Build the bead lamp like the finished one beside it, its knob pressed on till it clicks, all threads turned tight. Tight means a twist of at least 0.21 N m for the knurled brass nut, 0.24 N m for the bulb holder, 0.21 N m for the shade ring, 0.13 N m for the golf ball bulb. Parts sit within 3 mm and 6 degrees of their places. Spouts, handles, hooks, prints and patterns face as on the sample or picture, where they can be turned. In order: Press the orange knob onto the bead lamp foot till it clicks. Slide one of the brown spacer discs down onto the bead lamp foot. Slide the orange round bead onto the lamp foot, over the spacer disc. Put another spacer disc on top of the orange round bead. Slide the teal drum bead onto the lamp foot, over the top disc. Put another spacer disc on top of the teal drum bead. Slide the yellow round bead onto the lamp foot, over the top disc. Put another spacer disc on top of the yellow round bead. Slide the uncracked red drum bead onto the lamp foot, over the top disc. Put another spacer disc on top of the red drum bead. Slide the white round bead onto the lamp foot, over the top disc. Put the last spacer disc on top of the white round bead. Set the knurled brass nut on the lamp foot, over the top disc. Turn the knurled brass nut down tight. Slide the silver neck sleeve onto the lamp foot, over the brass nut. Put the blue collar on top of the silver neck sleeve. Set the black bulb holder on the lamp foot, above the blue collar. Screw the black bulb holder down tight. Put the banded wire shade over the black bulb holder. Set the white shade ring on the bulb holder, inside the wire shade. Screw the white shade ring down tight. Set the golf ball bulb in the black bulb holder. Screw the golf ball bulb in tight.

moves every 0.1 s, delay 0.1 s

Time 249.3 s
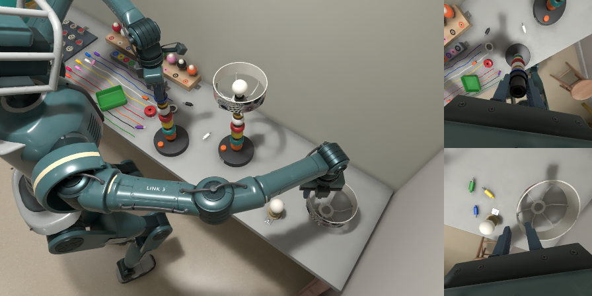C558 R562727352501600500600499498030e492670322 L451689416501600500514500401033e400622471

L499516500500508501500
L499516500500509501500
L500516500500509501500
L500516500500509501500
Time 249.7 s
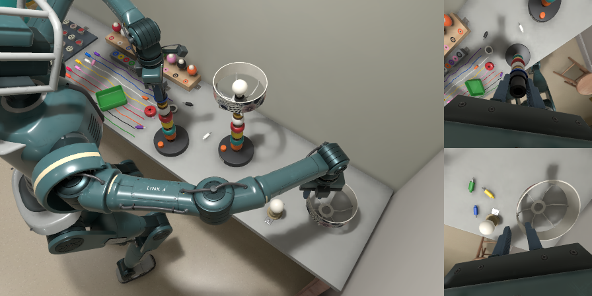C558 R562728352501600500600499498030e492670322 L451689416501600500504500400033e400622471

L500516500500509501500
L500516500500509501500
L500516500500509501500
L500516500500509501500
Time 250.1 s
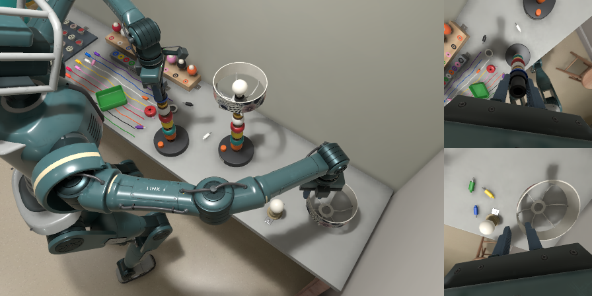C558 R562727352501600500600499498030e492670322 L451689416501600500494500400033e401623472

hold
hold
L500516500500505501500
L500516500500507501500
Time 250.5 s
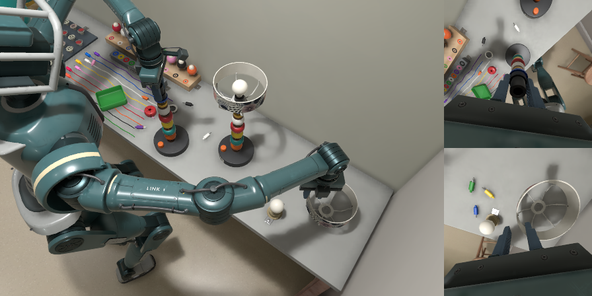C558 R562727352501600500600499498030e492670322 L451689416501600500489500401033e401623472

L500516500500508501500
L500516500500509501500
L500516500500509501500
L500516500500508501500
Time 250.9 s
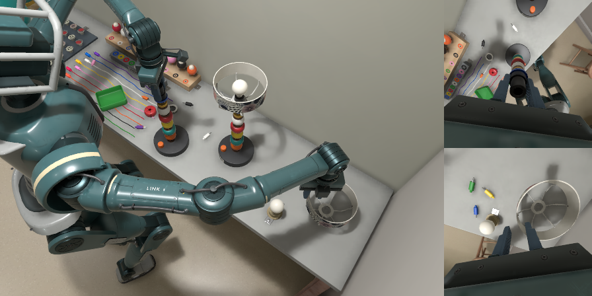C558 R562727352501600500600499498030e492670322 L451689416501600500481500402033e402624473

hold
hold
L500516500500507501500
L500516500500509501500
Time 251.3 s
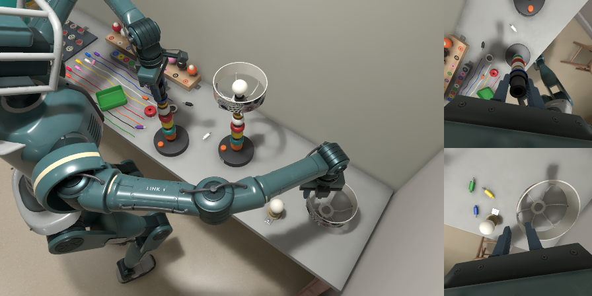C558 R562727352501600500600499498030e492670322 L451689416501600500478500403033e402625473

hold
L500516500500505501500
hold
hold
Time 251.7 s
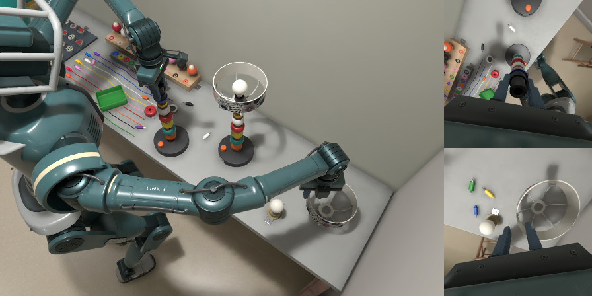C558 R562727352501600500600499498030e492670322 L451689416501600500473500404033e402625473

L499508500
L499502500500504501515
L499500500
L500498500500502500500
hold
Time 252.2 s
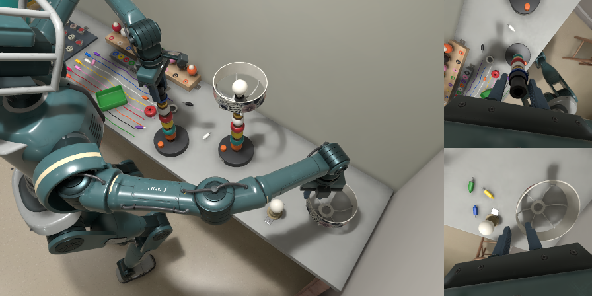C558 R563728352501600500600499498030e492670322 L450690416500600500470500405048e402626473

hold
L500501500
hold
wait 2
R500509500
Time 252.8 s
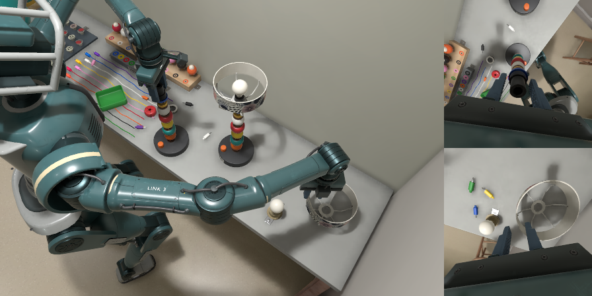C558 R563727352501600500600499498030e492670322 L450689416501600500470500405048e402625473

R500517500
R499522500
R499521501
R500518500
